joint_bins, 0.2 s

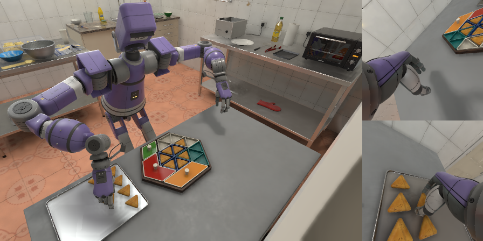R joints 92 78 -81 116 42 -67 78, 488 -379 909, 0 0 -100, 87 -49 0, 30, tips 15 15 124, 15 77 125, 6 44 68, -10 41 60. L joints 93 88 -66 126 78 -56 21, 439 299 1008, 0 0 -100, -94 35 0, 50, tips 15 -15 125, 24 -79 126, 7 -79 125, -10 -40 66. Torso joints 434. Base. Camera 949 -449 1602, -58 53 -62, 66 75 2

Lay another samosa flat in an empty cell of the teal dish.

142 129 127 137 141 125 119 40 128 128 128 128 128 128 128 128 128 128 128 128 127 128 128 128 127 128 128 131 128 128 128 128 128 128 128 128 128 128 128 128 129 128 128 128
